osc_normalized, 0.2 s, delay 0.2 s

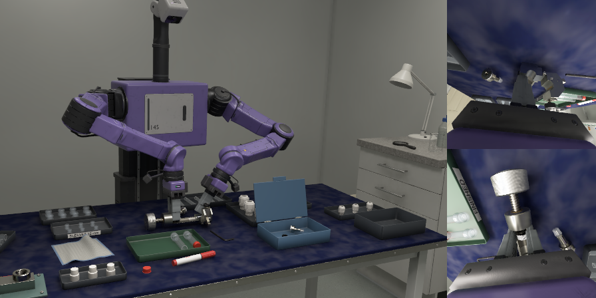R 341 -82 37, 12 -1 -99, -98 14 -12, 23. L 340 17 45, -6 -55 -83, 99 -14 1, 0. Base. Camera 1720 -790 581, -82 53 -20, 54 84 4

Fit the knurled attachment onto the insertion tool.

[0.001, 0.013, 0.000, 0.000, 0.000, 0.000, 0.83, 0.000, 0.000, 0.000, 0.000, 0.000, 0.000, 1.00, 0.000, 0.000, 0.000]
